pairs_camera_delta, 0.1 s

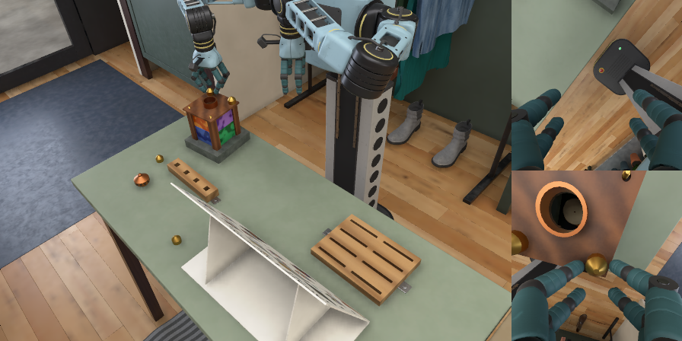R -136 -267 1389, 10 72 69, -91 -20 35, 27, tips 18 -21 131, 19 22 131, -19 21 131, -19 -21 131. L 106 -250 1212, 10 73 67, 17 -68 71, 79, tips 19 48 131, 19 -48 131, -19 -48 131, -19 48 131. Base. Camera 895, -10 -73 -67

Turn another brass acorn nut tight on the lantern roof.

R: position x=-10 y=+0 z=+2 rotation rx=-3.2 ry=-24.1 rz=-22.3 grip=+1 thumb thumb_x=+0 thumb_y=+0 thumb_z=+0 index index_x=+0 index_y=+0 index_z=+0 middle middle_x=+0 middle_y=+0 middle_z=+0 ring ring_x=+0 ring_y=+0 ring_z=+0 | L: grip=+1 thumb thumb_x=+0 thumb_y=+0 thumb_z=+0 index index_x=+0 index_y=+0 index_z=+0 middle middle_x=+0 middle_y=-1 middle_z=+0 ring ring_x=+0 ring_y=+1 ring_z=+0 | base forward=+0 left=+0 turn_left=+0.0
